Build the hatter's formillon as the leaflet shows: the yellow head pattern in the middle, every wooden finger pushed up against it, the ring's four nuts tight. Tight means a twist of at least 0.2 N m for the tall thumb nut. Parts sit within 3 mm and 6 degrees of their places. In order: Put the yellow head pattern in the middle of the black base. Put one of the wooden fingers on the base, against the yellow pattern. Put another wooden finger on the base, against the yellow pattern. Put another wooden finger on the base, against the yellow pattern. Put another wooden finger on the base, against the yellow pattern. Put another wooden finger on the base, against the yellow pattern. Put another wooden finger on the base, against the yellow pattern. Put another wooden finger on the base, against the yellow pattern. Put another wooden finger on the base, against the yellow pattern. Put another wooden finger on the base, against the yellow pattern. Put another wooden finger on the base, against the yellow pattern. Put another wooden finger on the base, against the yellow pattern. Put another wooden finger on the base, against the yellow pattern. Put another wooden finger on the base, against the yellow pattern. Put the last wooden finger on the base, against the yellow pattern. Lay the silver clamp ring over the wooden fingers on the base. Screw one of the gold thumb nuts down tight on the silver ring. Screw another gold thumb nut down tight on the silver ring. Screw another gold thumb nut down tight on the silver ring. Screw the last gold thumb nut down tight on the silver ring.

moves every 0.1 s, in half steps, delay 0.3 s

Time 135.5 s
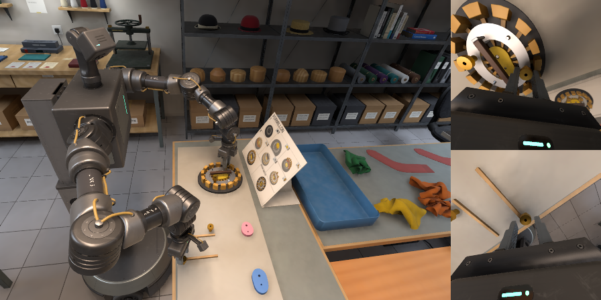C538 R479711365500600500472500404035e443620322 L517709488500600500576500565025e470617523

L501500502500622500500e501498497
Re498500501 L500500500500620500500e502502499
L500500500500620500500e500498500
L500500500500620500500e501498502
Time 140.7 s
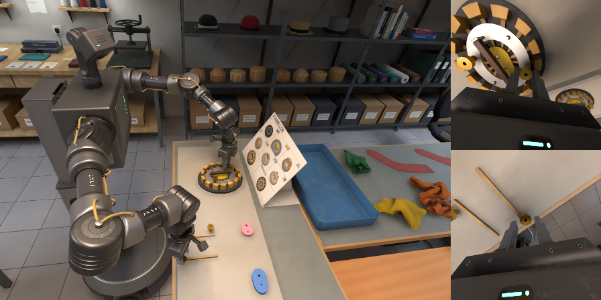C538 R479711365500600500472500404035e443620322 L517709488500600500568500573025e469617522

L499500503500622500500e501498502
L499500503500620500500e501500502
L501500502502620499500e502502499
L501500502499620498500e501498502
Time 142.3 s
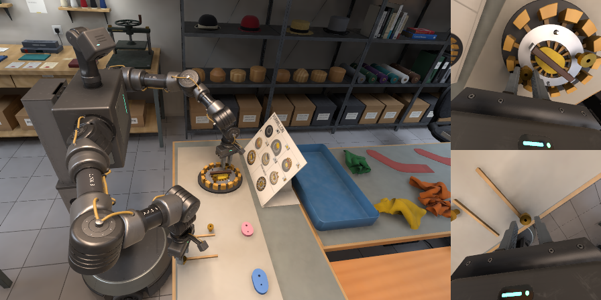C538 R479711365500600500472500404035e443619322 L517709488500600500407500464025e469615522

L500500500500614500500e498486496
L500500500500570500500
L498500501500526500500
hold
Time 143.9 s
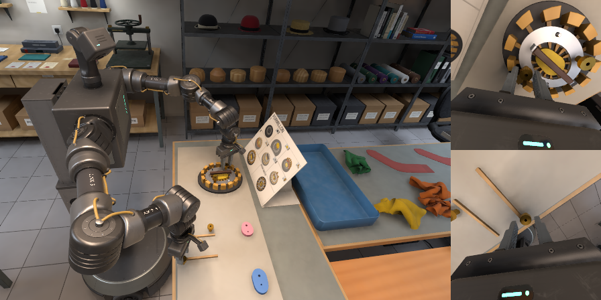C538 R479711365500600500472500404035e443619322 L517709488500600500435500424032e470622523

L500500500500380500500e498500501
L500502500500380500500e498500501
L500500500502380499500e501498497
L500498500500380500500e497496499
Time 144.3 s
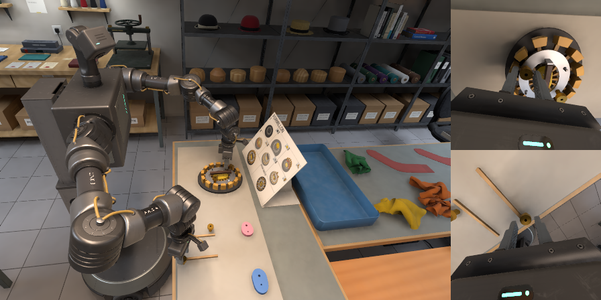C538 R479711365500600500472500404035e444619322 L517709488500600500530500405032e470622523

Re499502498 L500500500500380500500e502498499
L501500502500380500500e500496500
L498502501501378502500e501504497
Re500498500 L500494500500380500500e498502501
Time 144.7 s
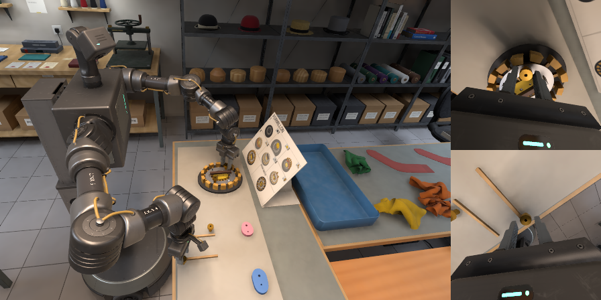C538 R479711365500600500471500404035e444618322 L517708488500600500588499453032e470621523

L497500499500380500500e500504500
L499500503500380500500e503498501
L501502502500378500500e501498497
L500500500500380500500e502498499
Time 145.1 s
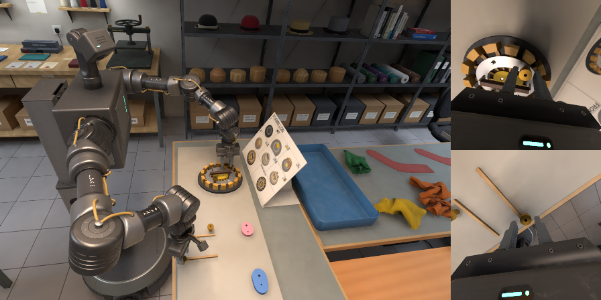C538 R479711365500600500472500404035e443619322 L517709488500600500587500549032e470621523

L499498498500380500500
L500500500500380500500
L501500502500396500485e502516499
L499500503500476500500
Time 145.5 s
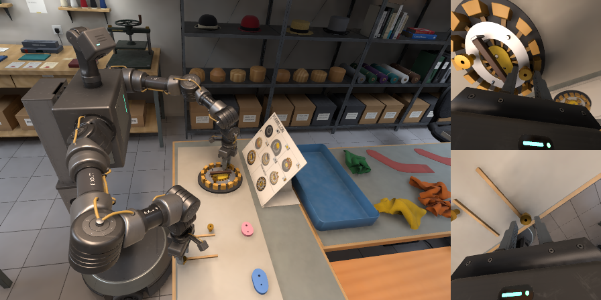C538 R479711365500600500472500404035e444619322 L517709488500600500515500599032e470622523

L498500501500566500500
L498500501500606500500
L498500501500614500500
L498500501500616500500e498468496
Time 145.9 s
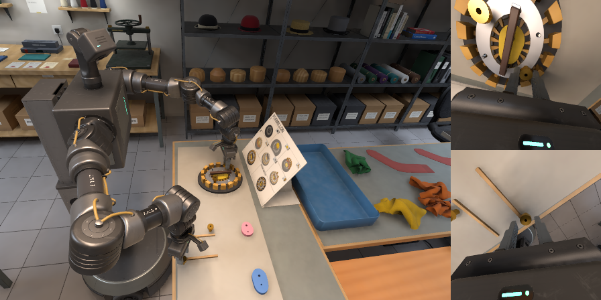C538 R479711365500600500472500404035e443620322 L517709488500600500485500599024e470623523

L499500503500616500490
L499500503500614500500
L499500503500614500500e499488498
L499500503502614499500e500496500
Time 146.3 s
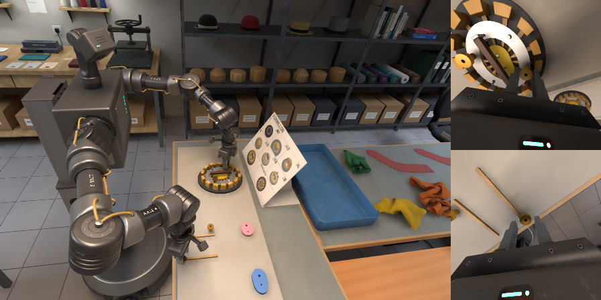C538 R479711365500600500472500404035e444619322 L517709488500600500572500570024e470617522

L499500503502614499500e500498500
L499500503500614500500e499500498
L499500503500612500500e499502498
L501500502500614500500e502500499
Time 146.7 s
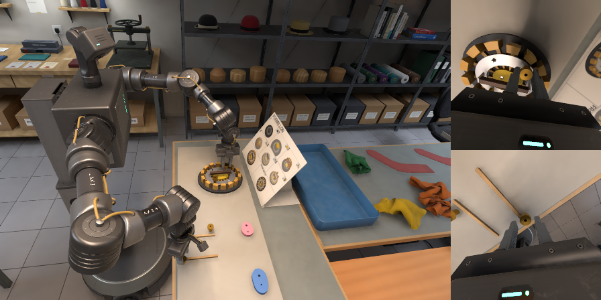C538 R479711365500600500472500404035e443619322 L517709488500600500600500502024e469616522

L501500502500614500500e502500499
L501500502500614500500e503500501
L501500502500614500500e500498500
L501500502500616500500e500496500
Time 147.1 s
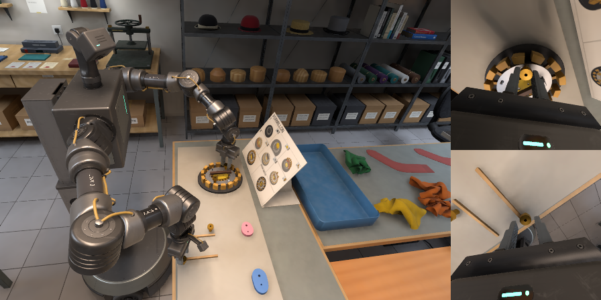C538 R479711365500600500471500404035e444619322 L517709488500600500568500427024e469616522

L501500502499608498500e499498503
L501500502499568498500
L501500502500526500500
hold
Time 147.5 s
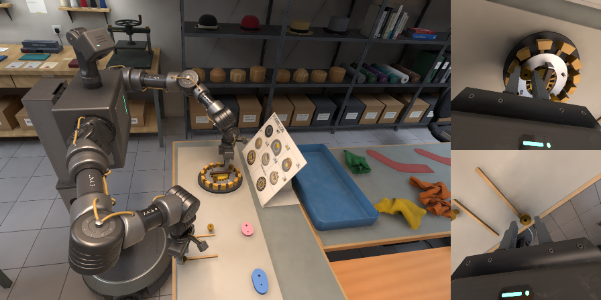C538 R479711365500600500472500404035e443620322 L517709488499600500491500400024e469615522

hold
R498516501 L501498502500550500500e501502502
R498528501 L501498502500600500500e502502504
R498528501 L501498502499622498500e500502504
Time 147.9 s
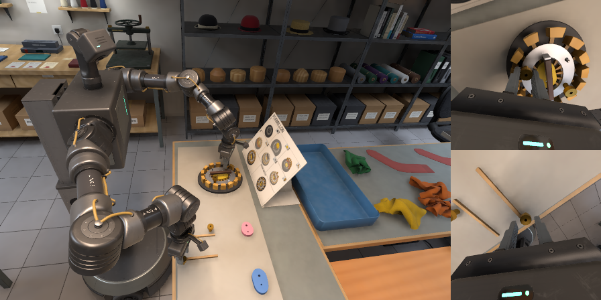C538 R479711365500600500472500404035e443620322 L517709488499600500471500404024e469615522

R501516502500500500484 L501498502499612498511e500500504
R498508501 L499498503500572500500
L501500502500528500500
L500500500
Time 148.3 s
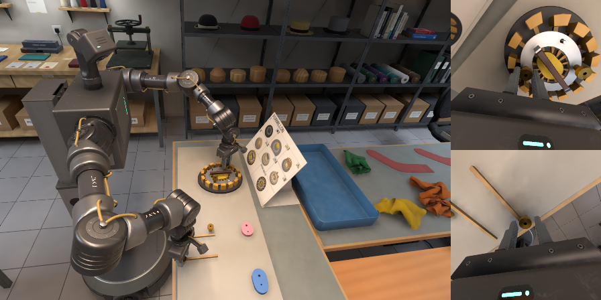C538 R478716365500600500471500404035e444622322 L517709488500600500417500444025e469616522

R500496500 L499496498
R500478500 L499478498
R501454502500498500492 L498456501
R501428511500494500500 L498440505
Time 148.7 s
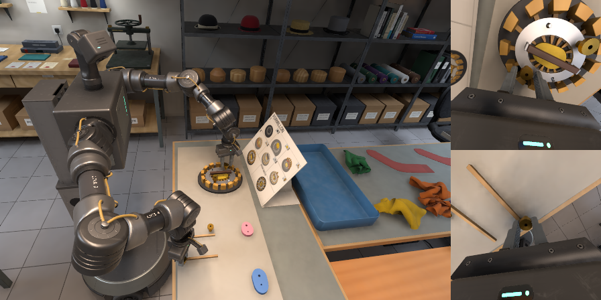C538 R478716365500600499471499404025e444622322 L517709488500600500407500463035e469615522

R502414523500484500500 L493438514
R509430553500460500500 L489460543
R515458586499434503500 L482486572
R520482612499414503500 L474500602
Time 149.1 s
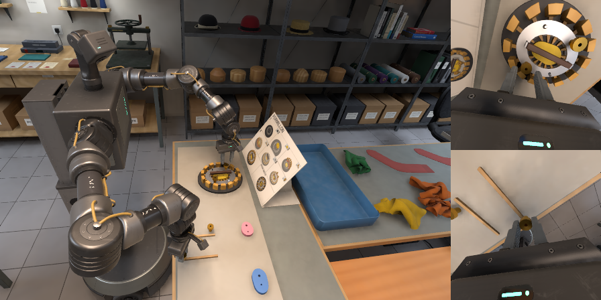C538 R479705366501600500475500403024e443619322 L517699489500600500407500463035e468607525

R524492625500406500500 L471502619
R521498629500402500500 L464500624
R518498626502404499500 L462498619
R520500625503402501500e590474615 L465498617
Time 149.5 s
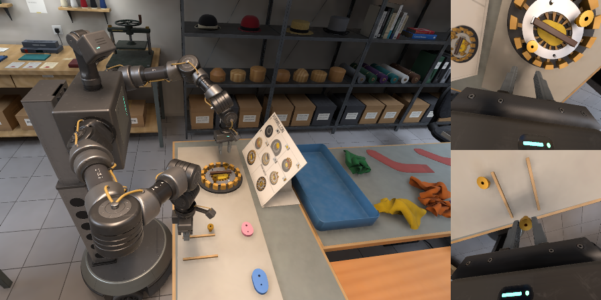C538 R482697385500600499526499404024e463610335 L512696506500600500407500463035e467602546

R522500626503402501500 L468500609
R522500626502404499500 L476500583
R522500626502404499500 L485502553
R523498623500402500500 L493498523
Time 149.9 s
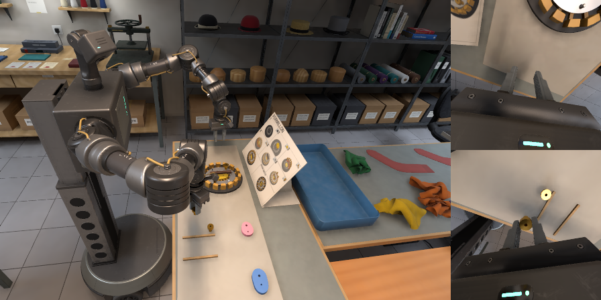C538 R487697412500600499584500445024e482604360 L505696531501600500407500463035e460599569

R523498622500404500500e535490625
R522500624502402499500e524488625
R522500624502404499500 L498500501
R522498626502402499500
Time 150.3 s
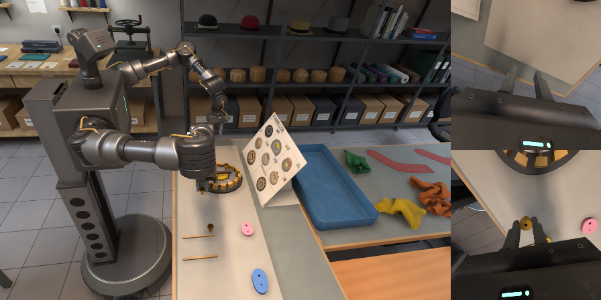C538 R492697442500600499597500524024e493603387 L502696541500600500407500463035e458598575

R521498622502404499500
R519498614500410500500
R517502595500424500500
R512510565502448499500
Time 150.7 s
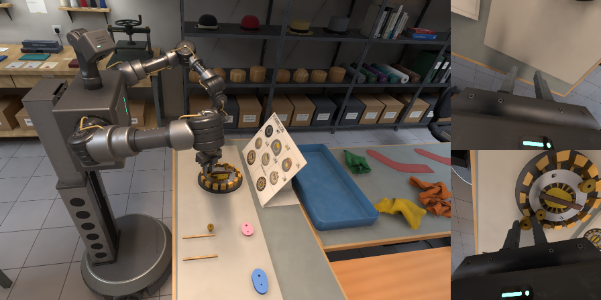C538 R497697470499600500556500583024e495602414 L502696541500600500407500463035e458598575

R507520534502472499500
R503532512502488499500
R502538499
R499526498
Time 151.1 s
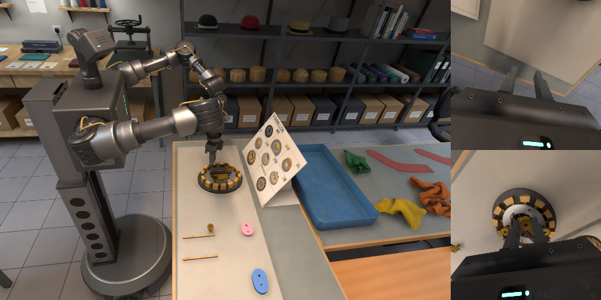C538 R499699484499600500521500598024e492603430 L502696541500600500407500463035e458598575

R500510500
hold
hold
L500500500
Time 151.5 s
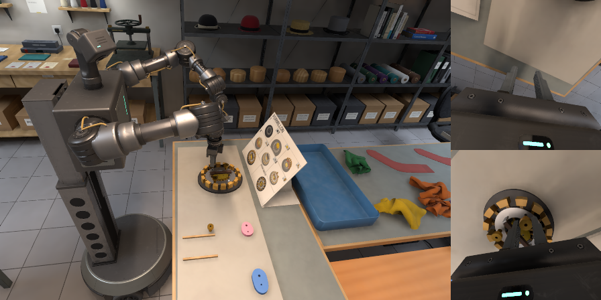C538 R500705485499600500518500598024e493607430 L502696541500600500407500463035e458598575

hold
R499498498
hold
hold
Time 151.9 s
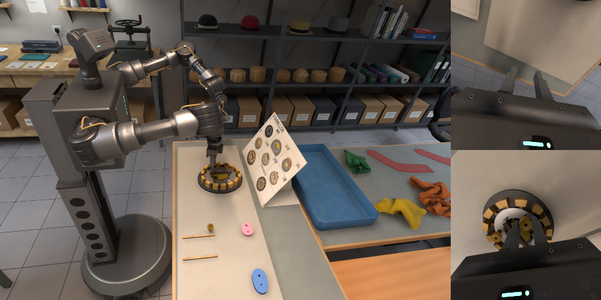C538 R500705485500600500518500598024e493607430 L502696541500600500407500463035e458598575

hold
R499502498500496500500
R500506500500490500500
R500510500500486500500
R500512500500484500500
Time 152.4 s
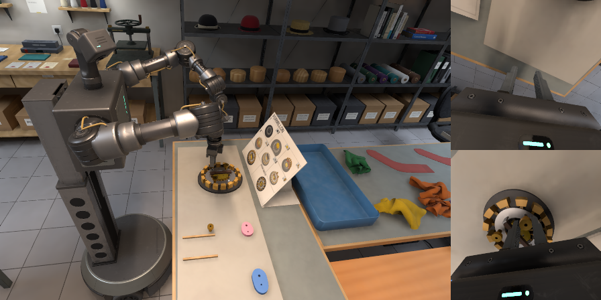C538 R500705485500600500516500599024e493607430 L502696541500600500407500463035e458598575

R500510500499486498500
R499510498
R499508498
R500506500
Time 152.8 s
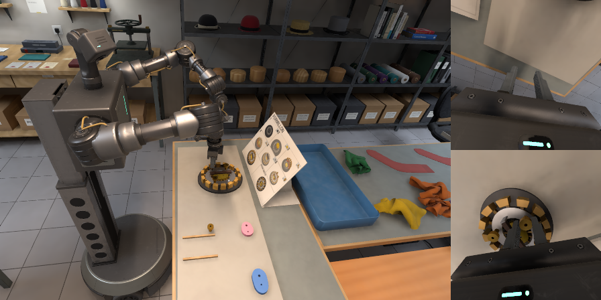C538 R500707485500600500506500600024e493608431 L502696541500600500407500463035e458598575

R499504498
hold
hold
R499502498500550500500
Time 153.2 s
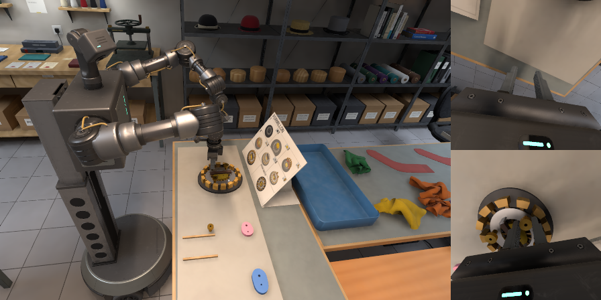C538 R500708485500600500505500600024e493608431 L502696541500600500407500463035e458598575

R499502498501600502500
R499502498501618502500
R499502498500620500500
R499502498500622500500e504522494
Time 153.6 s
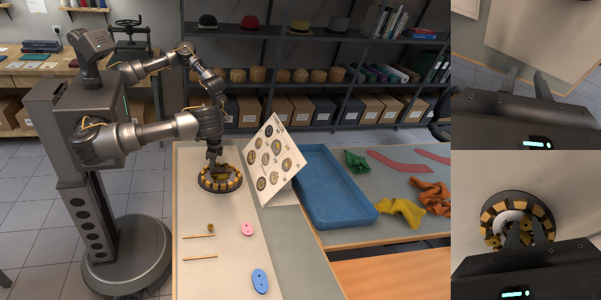C538 R500708485500600500540500592024e494611430 L502696541500600500407500463035e458598575

R499502498500622500500e501504497
R499502498500622500500
R499502498500620500500e500500500
R499502498500620500500e500498500
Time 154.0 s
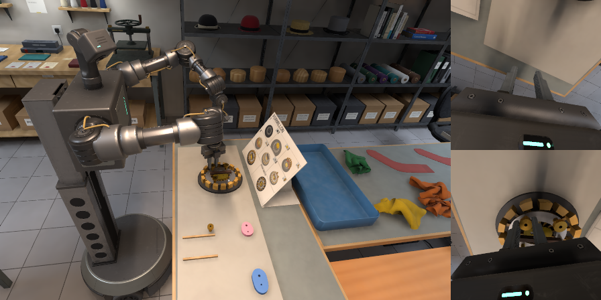C538 R500709485500600500596500527024e494615429 L502696541500600500407500463035e458599575

R499502498500622500500e499496503
R499502498500620500500
R499502498500622500500e500498500
R499502498500620500500
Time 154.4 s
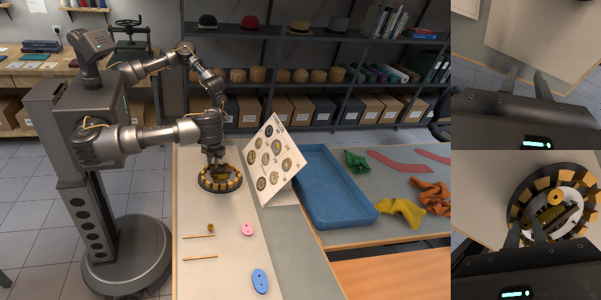C538 R499709485500600500574500433024e494615429 L502696541500600500407500463035e458598575

R499502498498620501500e499498503
R499502498498622501500
R499502498500622500500e500496500
R499502498500622500500e500494500
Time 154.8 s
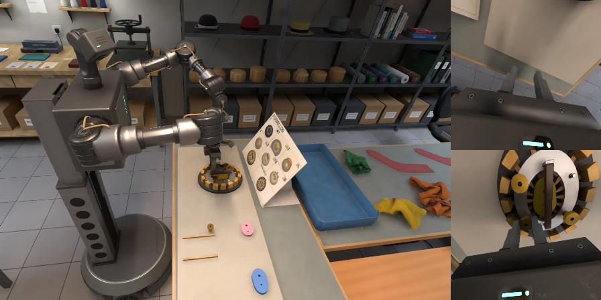C538 R499709485500600500505500400024e494615429 L502696541500600500407500463035e458599575

R499502498500620500500e500496500
R499502498500618500500e500500500
R499502498500620500500e501500497
R499502498501620502500e501504497
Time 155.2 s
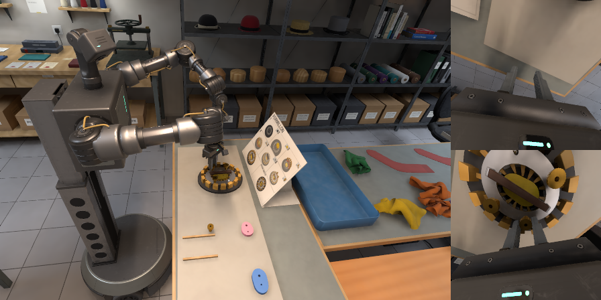C538 R499709485500600500418500443024e494615429 L502696541500600500407500463035e458598575

R499502498501622502500e501504497
R499500498500620500500e501502497
R499500498500620500500e501502497
R499500498500622500500
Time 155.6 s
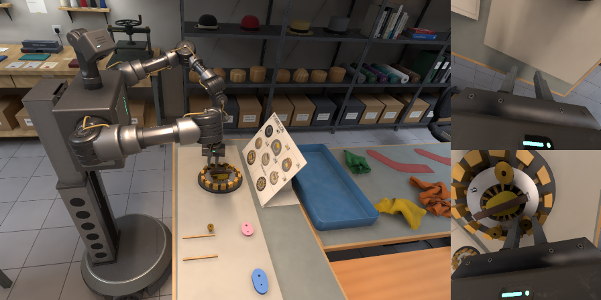C538 R500709485500600500401500517024e494615429 L502696541500600500407500463035e458598575

R499500498500614500500
R499500498501572502500
hold
R499500498500504500500
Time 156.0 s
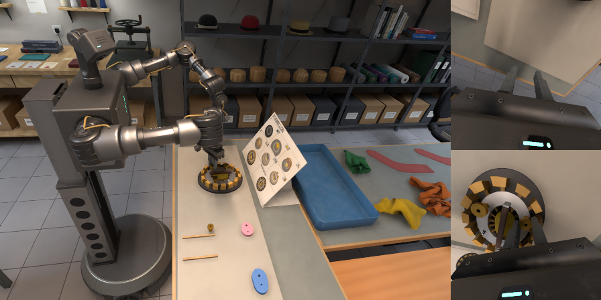C538 R500709485500600500456500590024e495618428 L502696541500600500407500463035e458598575

hold
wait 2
R499502498500448500510e498484505
R499502498500398500508 Le501506502
R499502498500378500500
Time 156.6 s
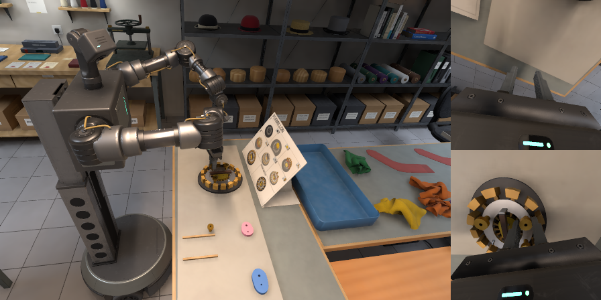C538 R500709485500600500460500592024e495619428 L502696541500600500407500463035e458598575

R499500498500378500500e493468510
R501496502500380500500
R500498500500380500500
R500500500500380500500
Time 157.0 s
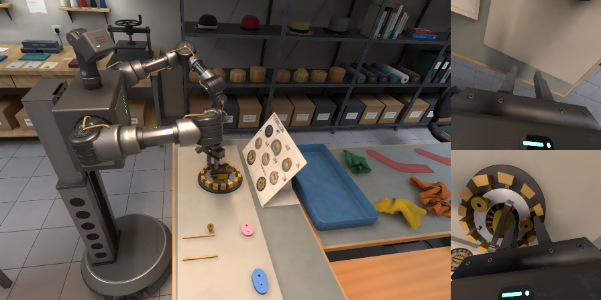C538 R499709485500600500410499545032e494613430 L502696541500600500407500463035e458599575

R500500500500378500500e490470518
R500500500500380500500
R500498500502380499500
R498498501502380499500
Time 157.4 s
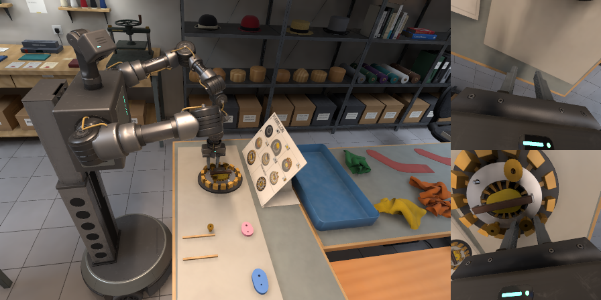C538 R499709485499600500409499458032e492607433 L502696541500600500407500463035e458599575

R499500498500382500500e493484510
R499500498499380498500e496492506
R500500500500380500500e500500500
R500500500500378500500e501502497
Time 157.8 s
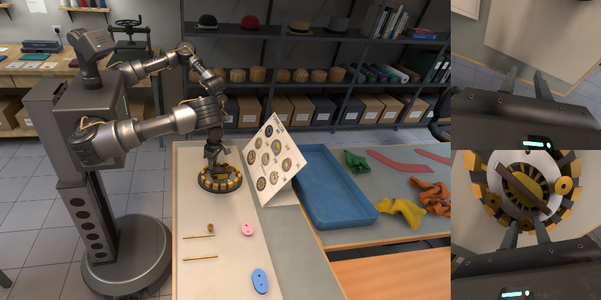C538 R499709485500600500487500401032e491602435 L502696541500600500407500463035e458599575

R500500500500380500500e500500500
R500500500500378500500e500498500
R500498500500380500500e501500497
R498500501500380500500
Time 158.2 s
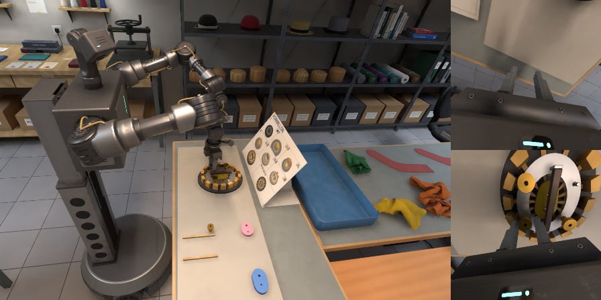C538 R499709485500600500561500421032e491602435 L502696541500600500407500463035e458599575

R498500501500380500500e500500500
R500498500500380500500e502502495
R502500499501380502500e501502497
R500500500500380500500e500500500
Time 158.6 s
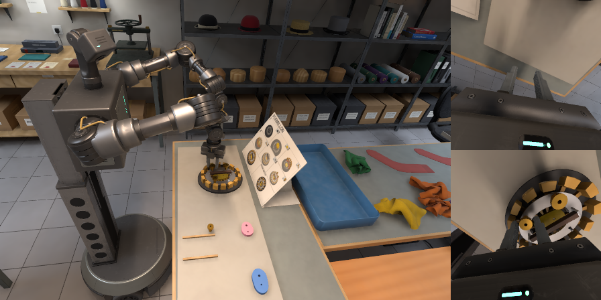C538 R499709485500600500600500499032e490602435 L502696541500600500407500463035e458599575

R500500500500396500487e500500500
R500500500500480500500
R500500500500568500500
R499500498500612500500
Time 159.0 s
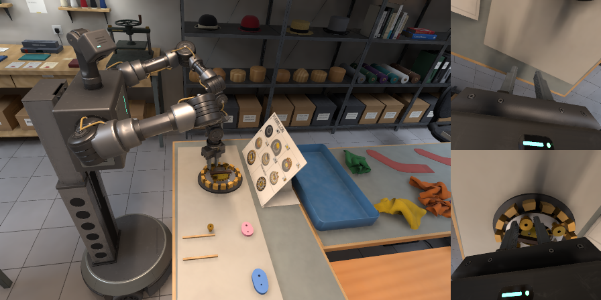C538 R499709485500600500565500576032e490602435 L502696541500600500407500463035e458599575

R499500498500620500500
R499500498500622500492
R499500498500622500500
R499500498500620500500
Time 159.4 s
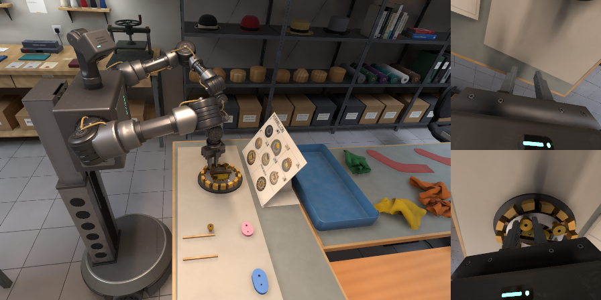C538 R500709485500600500592500539025e492607432 L502696541500600500407500463035e458599575

R499500498500620500500
R499500498500620500500e505522491
R499500498500620500500e502508495
R499500498500620500500e501502497
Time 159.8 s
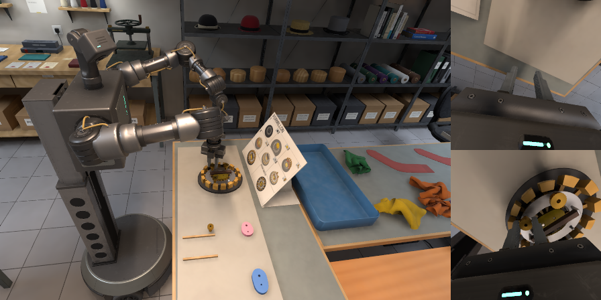C538 R500709485500600500587499451025e494614430 L502696541500600500407500463035e458599575

R499500498500620500500e500500500
R499500498500622500500e501502497
R499500498500620500500e500500500
R499500498500622500500e500500500
